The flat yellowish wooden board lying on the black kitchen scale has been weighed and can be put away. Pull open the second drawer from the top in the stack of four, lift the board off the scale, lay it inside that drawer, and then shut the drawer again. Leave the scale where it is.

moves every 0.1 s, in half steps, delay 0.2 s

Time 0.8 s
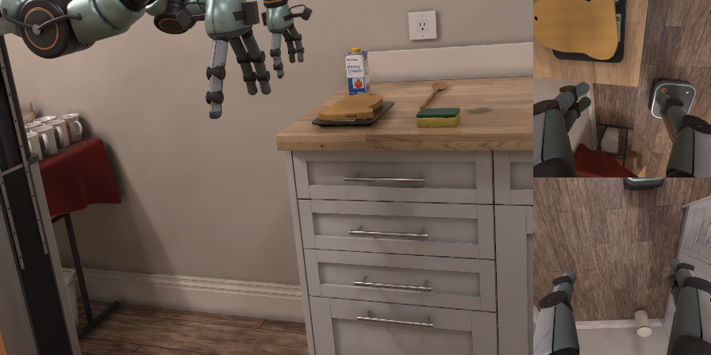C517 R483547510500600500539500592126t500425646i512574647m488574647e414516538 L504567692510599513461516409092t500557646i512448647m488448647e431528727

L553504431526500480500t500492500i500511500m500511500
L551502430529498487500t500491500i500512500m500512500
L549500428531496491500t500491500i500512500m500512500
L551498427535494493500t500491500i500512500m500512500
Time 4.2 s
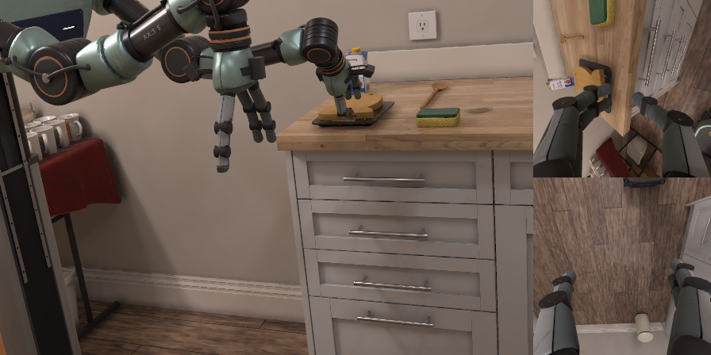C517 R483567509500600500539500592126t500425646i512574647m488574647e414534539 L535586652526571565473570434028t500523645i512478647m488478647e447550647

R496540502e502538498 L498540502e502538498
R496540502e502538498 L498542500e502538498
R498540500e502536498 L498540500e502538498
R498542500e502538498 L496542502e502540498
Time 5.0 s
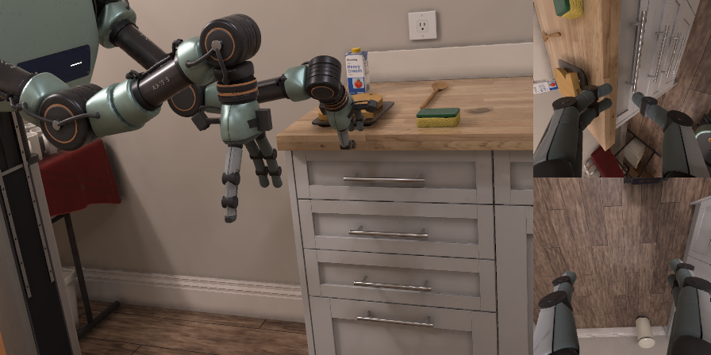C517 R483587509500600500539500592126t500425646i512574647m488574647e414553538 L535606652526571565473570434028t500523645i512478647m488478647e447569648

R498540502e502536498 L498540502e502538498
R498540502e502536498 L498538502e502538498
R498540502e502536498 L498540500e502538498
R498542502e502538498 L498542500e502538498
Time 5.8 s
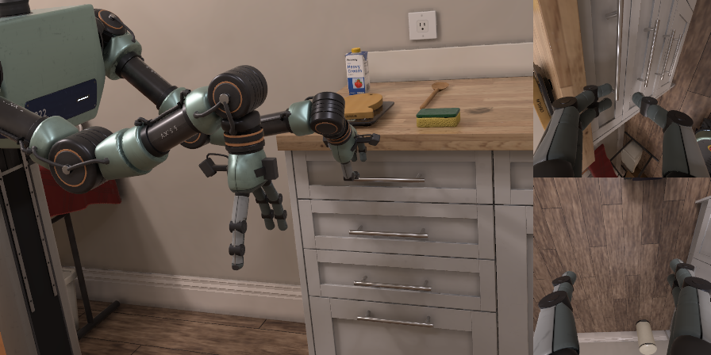C517 R483604509500600500539500592126t500425646i512574647m488574647e414572538 L535624652526571565473570434028t500523645i512478647m488478647e447587647

R498540500e502538498 L498540500e502538498
R498540502e502538498 L498540500e502538498
R498540502e502538500 L498540502e502540498
R498540502e502538498 L498540502e502540498
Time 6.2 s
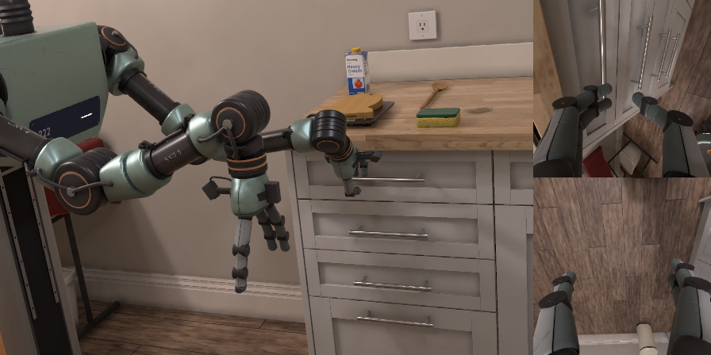C517 R483614509500600500539500592126t500425646i512574647m488574647e414581538 L535633652526571565473570434028t500523645i512478647m488478647e447597647

R498540502e502538498 L498540502e502540498
R498542502e502538498 L498542502e502540498
R498542500e502540498 L498542502e502540498
R498540500e502538498 L498540502e502540498
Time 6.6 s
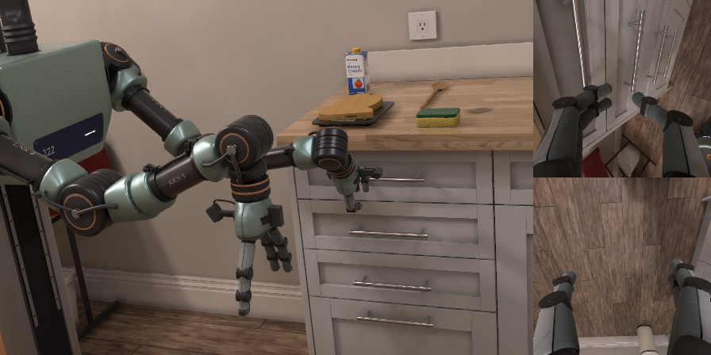C517 R483625509500600500539500592126t500425646i512574647m488574647e414591538 L535644652526571565473570434028t500523645i512478647m488478647e447606647

R498536500e502538498 L498536500e502540498
R498530502e504536498 L498532500e502540498
R498524502e502530498 L498524500e502532498
R498516502e502518498 L498516502e502518498
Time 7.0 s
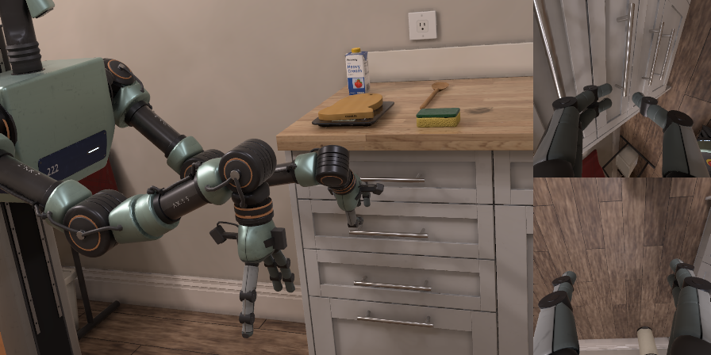C517 R483633509500600500539500592126t500425646i512574647m488574647e414600538 L535652652526571565473570434028t500523645i512478647m488478647e447616647

R496512502e500508500 L498510502e502508498
hold
hold
hold
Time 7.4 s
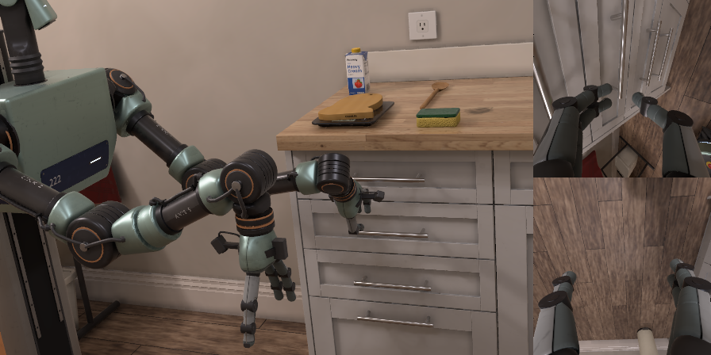C517 R483637509500600500539500592126t500425646i512574647m488574647e414606538 L535657652526571565473570434028t500523645i512478647m488478647e447622647

L503514514
L509530529
L518546546
L521552554500502498500
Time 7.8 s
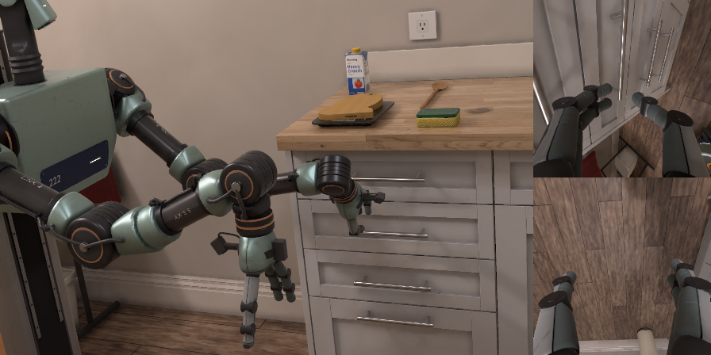C517 R483637509500600500539500592126t500425646i512574647m488574647e414606538 L536659654526571565473570434028t500523645i512478647m488478647e448622648

L519550552
R498498500 L516542544t500496500i500505500m500505500
L513532533500500500500
L509528527t500496500i500505500m500505500
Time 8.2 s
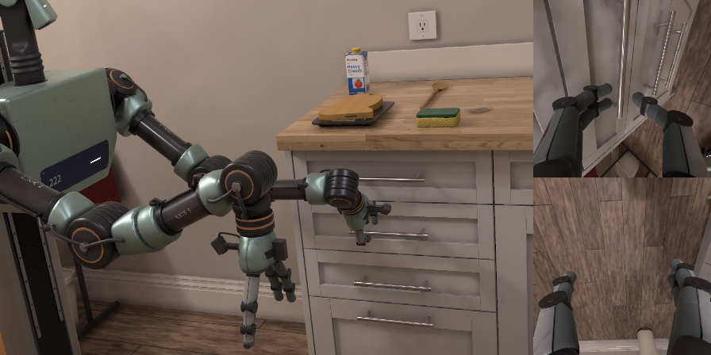C517 R483637509500600500539500592126t500425646i512574647m488574647e414606538 L540670665527571565473571435028t500523645i512478647m488478647e450623655

L506520523t500496500i500506500m500506500
L504514516t500496500i500505500m500505500
L501508510t500496500i500506500m500506500
L499502506t500496500i500506500m500506500
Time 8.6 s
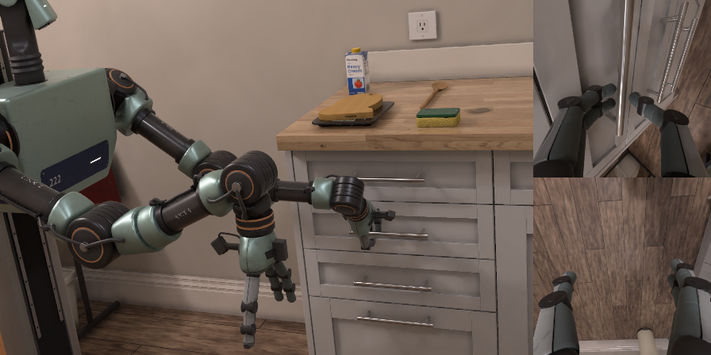C517 R483637509500600500539500592126t500425646i512574647m488574647e414606538 L543676670527571566473571435018t500518645i512484647m488484647e453621657

L498498500t500496500i500506500m500506500
L496498498t500496501i500506500m500506500
L496498496t500496500i500506499m500506499
L494498495t500495500i500504500m500504500
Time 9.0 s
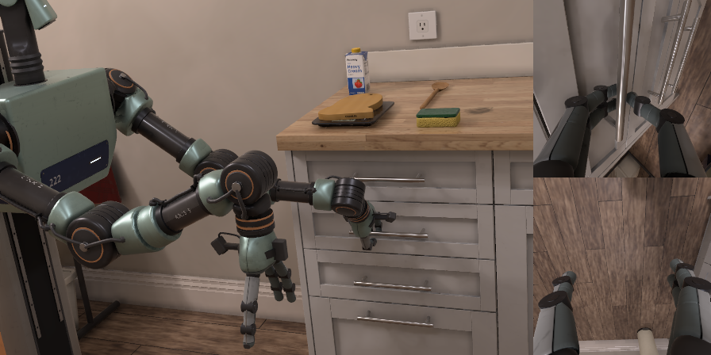C517 R483637509500600500539500592126t500425646i512574647m488574647e414606538 L543677671527571565473571435005t500513645i512491647m488491647e453620658

L491496485498500500500t500494500
L486496475496500502500t500497499i500502499m500502499
L480498458494500503500t500489494i500511494m500511494
L473498441492500503500t500481487i500522488m500522488
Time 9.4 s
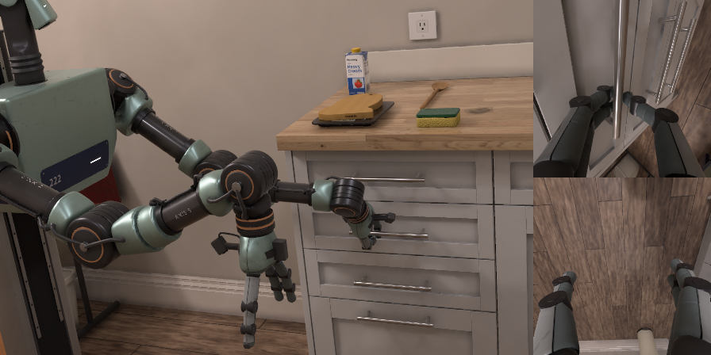C517 R483637509500600500539500592126t500425646i512574647m488574647e414606538 L543677669527571565473570434000t500507646i512493648m488492648e453621657

R496498498 L462494416487500505500t500475483i500531483m500531483
R494500495 L454494393483502506500t500481486
R495500493 L456492395485502505500t500481487i500524487m500524487
R496498500 L462492410485500505500i500521487m500521487
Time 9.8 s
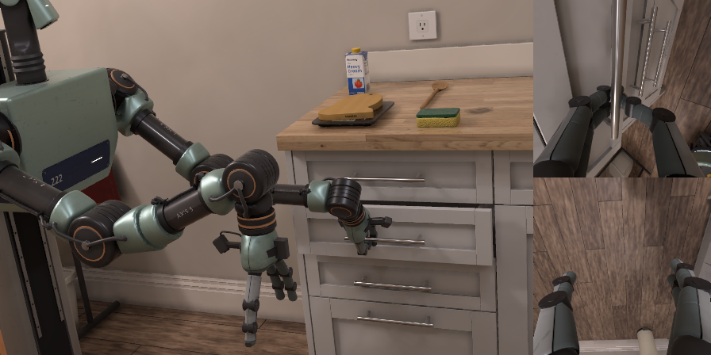C517 R484637510499600500539500592126t500425646i512574647m488574647e414606538 L537678657524577559471564429000t500499640i512497645m488497646e451622654

L466492416486498505500
L464492414484500504500
R496498500 L462492408483500506500
L461492406485500507500
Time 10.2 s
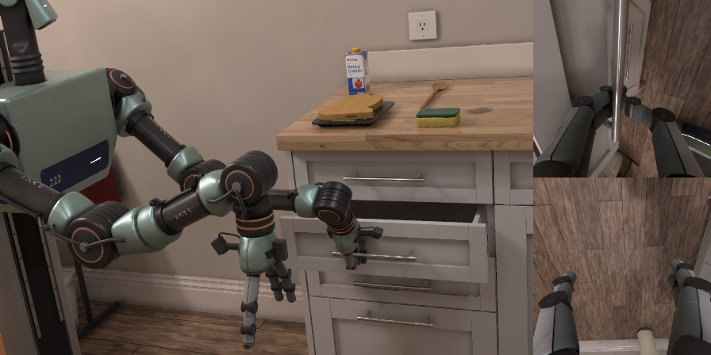C517 R483637509500600500538500592126t500425646i512574647m488574647e414606538 L529678638521584551469555422000t500499640i512498645m488498645e447622645

R496498498 L462492410485500505500
L466492416485500505500i500521488
R498498502 L472492433489500505500m500521488
L480492452492500503500t500488493i500514492m500514492
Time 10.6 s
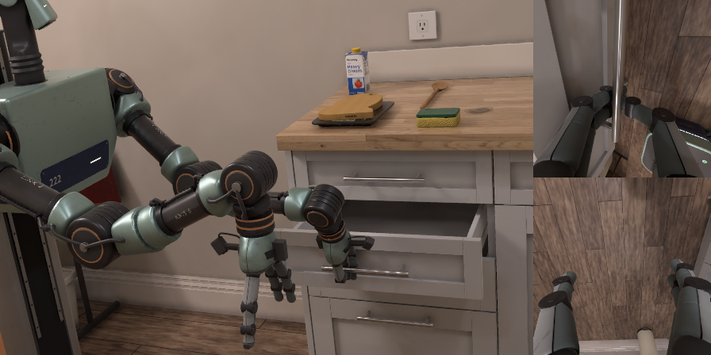C517 R483637509500600500539500592126t500425646i512574647m488574647e414606538 L522678619517590541466544417000t500499640i512499645m488498645e444619638

L489490473t500498499i500503498m500503498
L495488487t500503501i500497500m500497500
L497488492t500512503i500490501m500491501
L497484492498500500500t500520504i500484501m500485501
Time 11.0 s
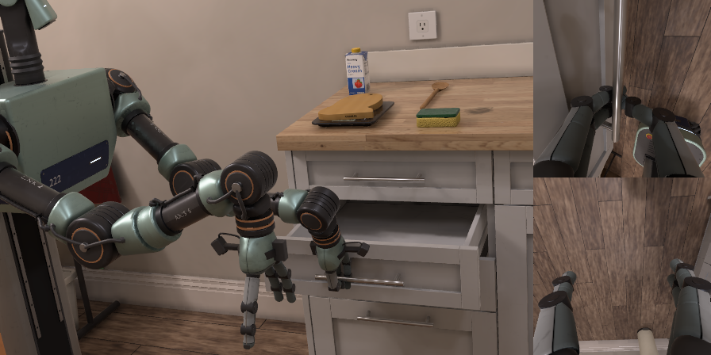C517 R483638509500600500539500592126t500425646i512574647m488574647e414606538 L518678610515592537465540415000t500500641i512497646m488497646e443616633

L495468493494502501500i500485500m500485500
L494452495490502503500t500512502i500488499m500488499
L496430500485500505500i500493499m500492499
L500414504485500505500i500498500m500498500
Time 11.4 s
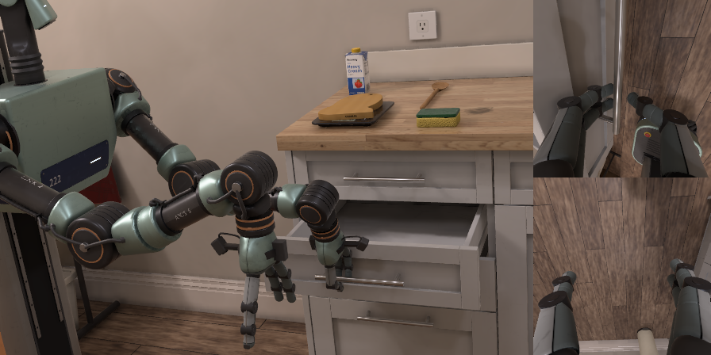C517 R483638509500600500539500592126t500425646i512574647m488574647e414606538 L518674609514593534464537414020t500518645i512481647m488481647e443617633

L501408506485500505500i500501500m500501500
L501412506485500505500t500501500
L501430506490500503500i500502500m500502500
L499452506494500503500
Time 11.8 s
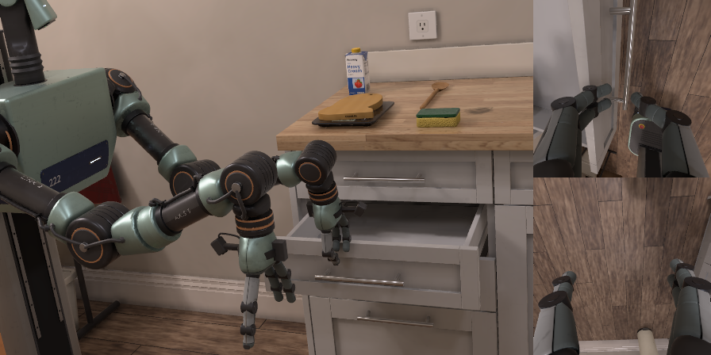C517 R483638509500600500539500592126t500425646i512574647m488574647e414606538 L518656608511597523464525410026t500521645i512478646m488478646e443617634

L498476504
hold
hold
L500498500t500501501i500500501
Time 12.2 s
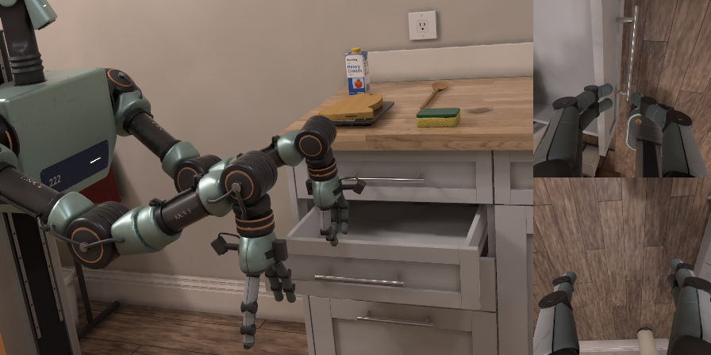C517 R483638509500600500539500592126t500425646i512574647m488574647e414606538 L518647609510598518463521409025t500521645i512479646m488479646e446615635

L500498500498500500500t500513503i500488503m500488503
L498498502t500541502i500463502m500464502
Lt500563491i500439493m500438493
Lt500563481i500437484m500437484
Lt500544479i500451480m500451480
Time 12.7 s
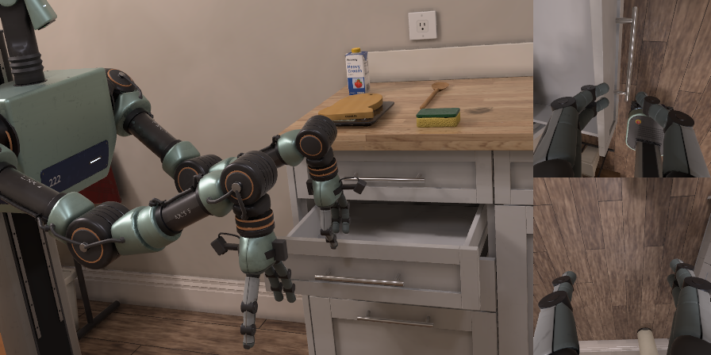C517 R483638509500600500539500592126t500425646i512574647m488574647e414606538 L518647609510598518463520409051t500535648i512467649m488467649e446615635

Lt500523485i500472484m500473484
Lt500507493
Lt500505496m500495496
Lt500505495
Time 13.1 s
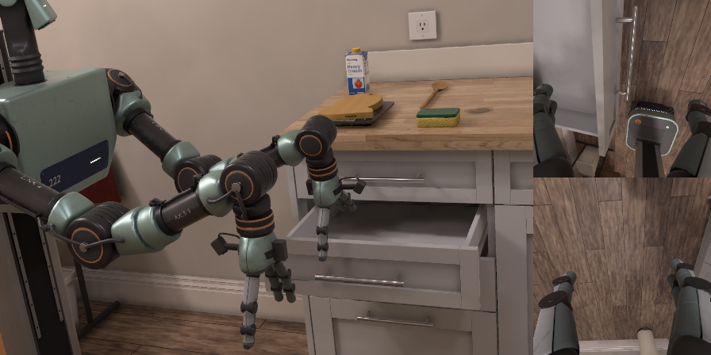C517 R483638509500600500539500592126t500425646i512574647m488574647e414606538 L518647609510598518463520409126t500597631i512402632m488403632e446615635

Lt500503497
R498494502 L498494500
R498484502e502482500 L498484500e504482498
R500468502e502464500 L498468502e502464500
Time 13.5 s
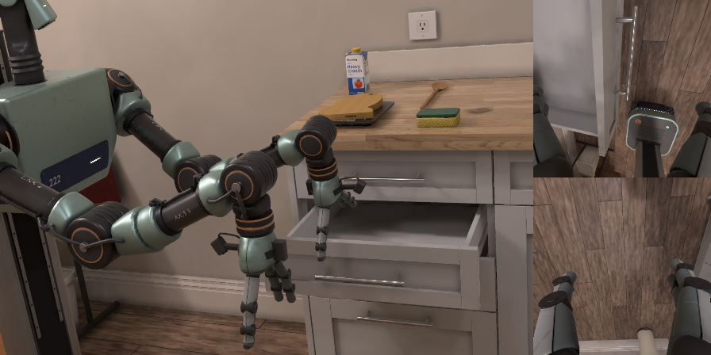C517 R483638509500600500539500592126t500425646i512574647m488574647e414606538 L518647609510598518463520409126t500602626i512398629m488398629e446615635

R498452502e502452498 L498454502e504452500
R496446502e502450498 L498448502e504452498
R498448502e504450498 L498446502e506452499
R498454502e502454498 L498454502e504454498
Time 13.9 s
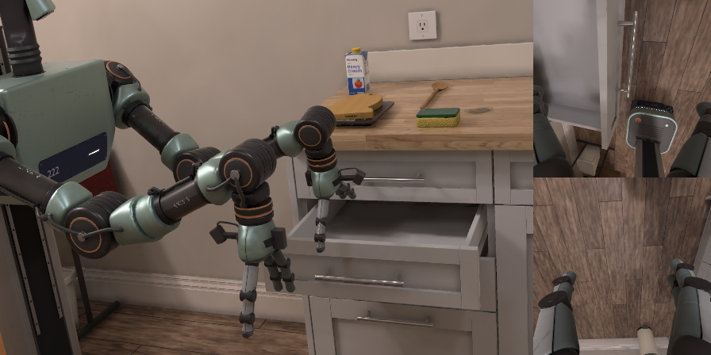C517 R483631509500600500539500592126t500425646i512574647m488574647e414600538 L518641609510598518463520409126t500602626i512398629m488398629e446609635

R498460502e500456500 L498462502e502456500
R498474502e500464500 L498476502e500464502
L498490502
hold
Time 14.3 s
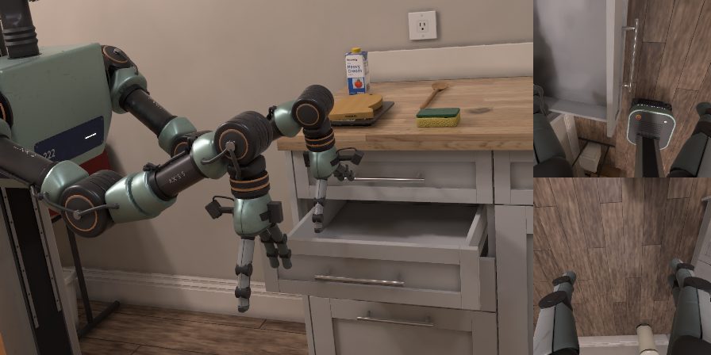C517 R483621509500600500539500592126t500425646i512574647m488574647e414590538 L518631609510598518463520409126t500602626i512398629m488398629e446600635

hold
hold
hold
L509482511500494498500t500493506i500508505m500508505
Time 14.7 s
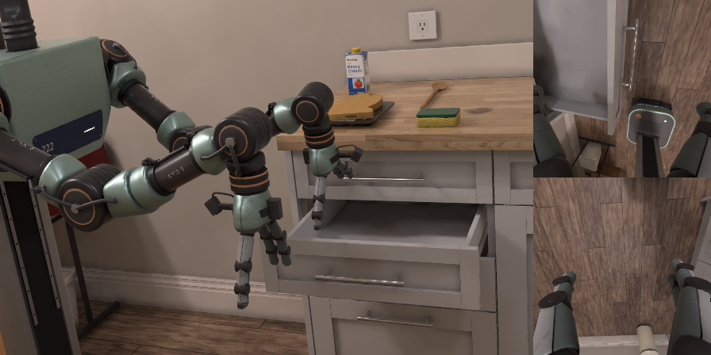C517 R483620509500600500539500592126t500425646i512574647m488574647e414589538 L518630609509598518463520409126t500602626i512398629m488398629e446598635

L522470522499486494500t500488510i500513508m500513508
L540462528497480486500t500488510m500513508
L553460529498478480500t500488510i500511507m500512508
L561460530498476476500t500488509i500510507m500512508
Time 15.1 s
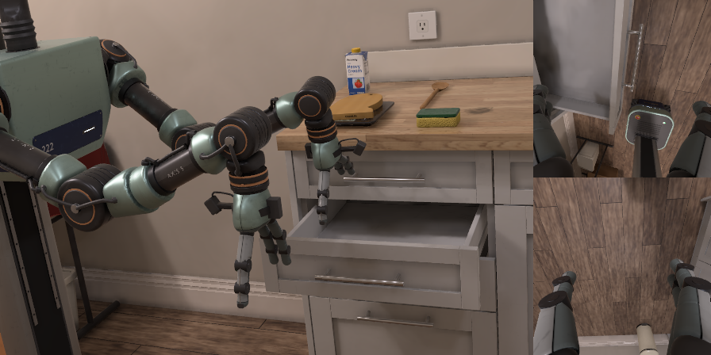C517 R483620509500600500539500592126t500425646i512574647m488574647e414588538 L520628610510598518466521408126t500599628i512402632m488402631e448596637

L563460532496476476500t500496502i500505503m500503502
L562450540494472479500t500485507i500514507m500512506
L558440550491470487500t500498501i500503502m500502501
L544436560490468499500t500487506i500509504m500509504
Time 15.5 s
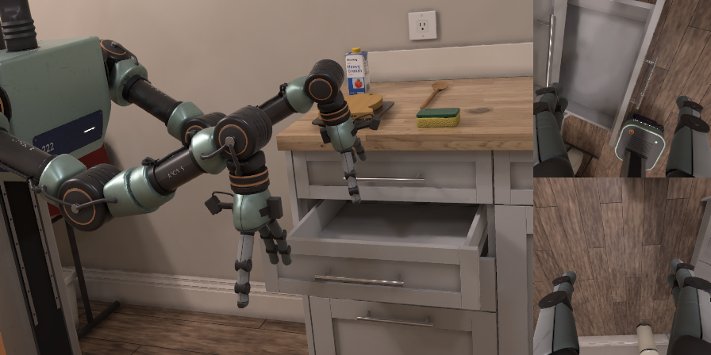C517 R483620509500600500539500592126t500425646i512574647m488574647e414589538 L534619618524595519489522403126t500584641i512416641m488417641e454592640

L528438567489468509500t500503499i500499500m500499500
L519440572491468513500t500495502i500506502m500505502
L513448574493470515500t500505498i500498500m500498500
L511454579493470515500
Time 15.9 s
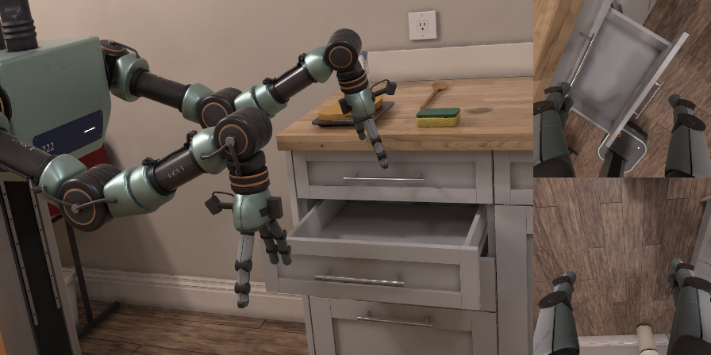C517 R483620509500600500539500592126t500425646i512574647m488574647e414589538 L545605630521596518513515402126t500575645i512423644m488423644e464579647

L508460585491470513500i500497499
L509468593491466509500
L509478597493466507500
L506486601494466503500
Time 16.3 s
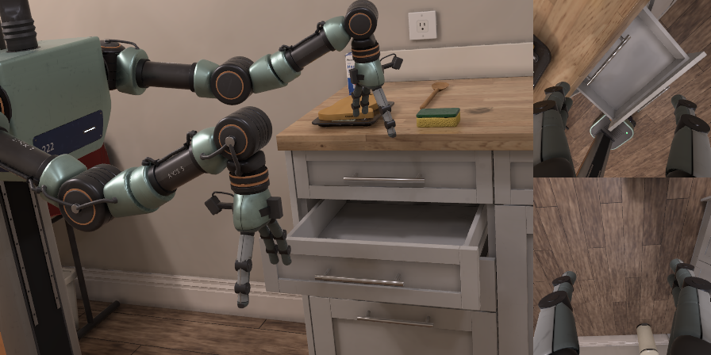C517 R483620509500600500539500592126t500425646i512574647m488574647e414589538 L548596648506599515534512407126t500579643i512422644m488421644e471565658

L502494603494466499500
L498498606492466497500
L496500608490466497500
L492500606490468497500
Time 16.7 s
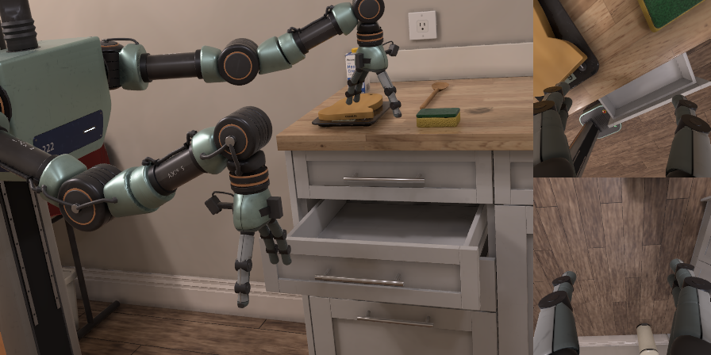C517 R483620509500600500539500592126t500425646i512574647m488574647e414589538 L550593669499600510557509418126t500580643i512421644m488421644e474558670

L490496606490468497500
L486492603490468499500
L480488601492468499500
L475484596498468500500
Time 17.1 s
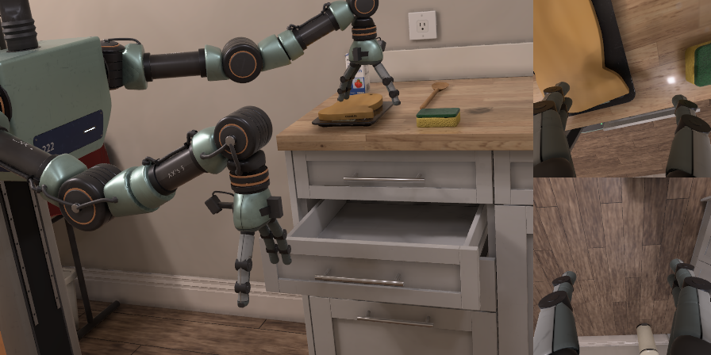C517 R483620510500600500539500592126t500425646i512574647m488574647e414589538 L549593693499600502576502435126t500580643i512421644m488421644e473558686

L474486588502470500500
L482490565502476498500
L490494541502484498500
L494496520502492498500
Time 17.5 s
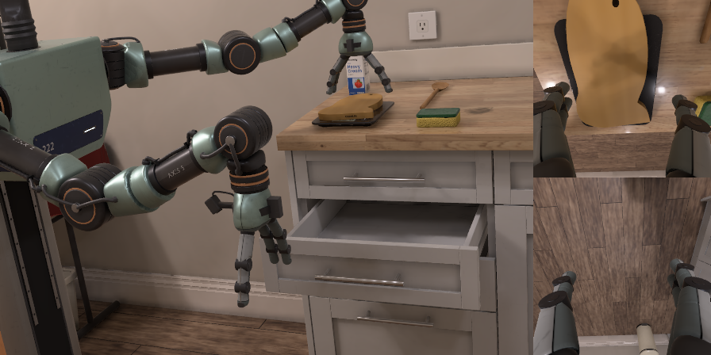C517 R483620510500600500539500592126t500425646i512574647m488574647e414588538 L545591714500600498589500455126t500580643i512421644m488421644e471556698

hold
L494496499502500500500
L494496499
hold
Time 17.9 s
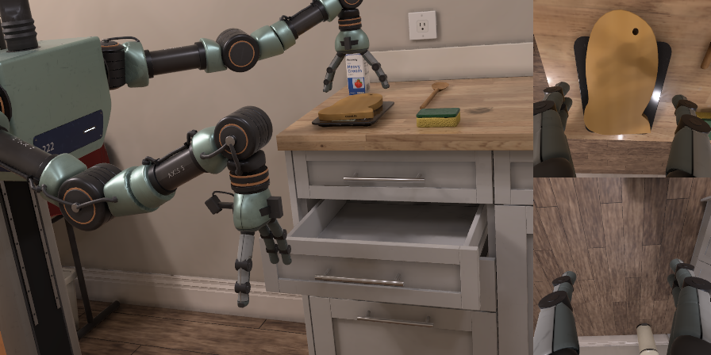C517 R483620510500600500539500592126t500425646i512574647m488574647e414588538 L545590720501600499593499462126t500580643i512421644m488421644e470555700

L496498498
hold
L494508497502500498500
L494524495506500499500
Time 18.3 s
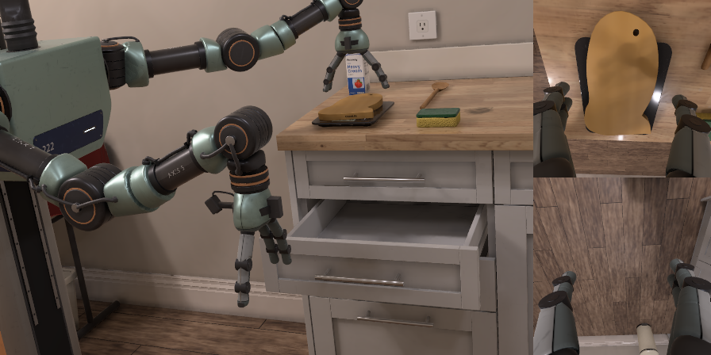C517 R483620510500600500539500592126t500425646i512574647m488574647e414588538 L545590720500600500593500462126t500580643i512421644m488421644e470554700

L494534495506502499500
L494532495506502497500
L492526497
L494520497
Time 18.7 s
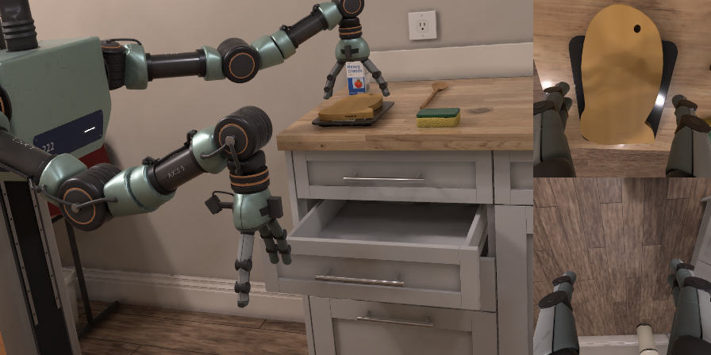C517 R483620510500600500539500592126t500425646i512574647m488574647e414588538 L545595720501600503592500461126t500580643i512421644m488421644e470561701

L496516498
L496516498
L496508498t500488503i500508503m500509503
L496500500t500484503i500511503m500513503
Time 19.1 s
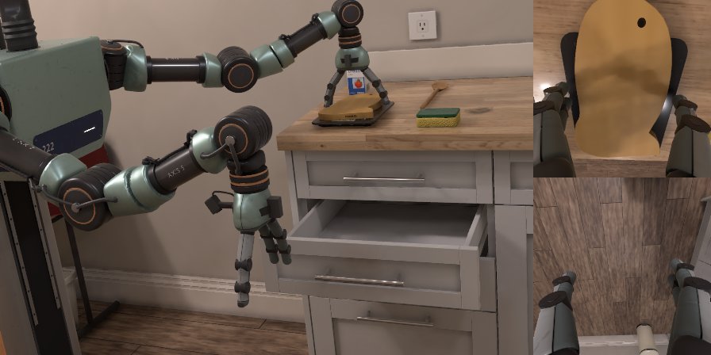C517 R483620510500600500539500592126t500425646i512574647m488574647e414588538 L544601720502600505592500461126t500580643i512421644m488421644e468567702

L496494500t500486502i500510502m500511502
Lt500490500i500512501m500501501
L496492498t500503500i500506500m500502501
L496490498t500494503i500506502m500511503
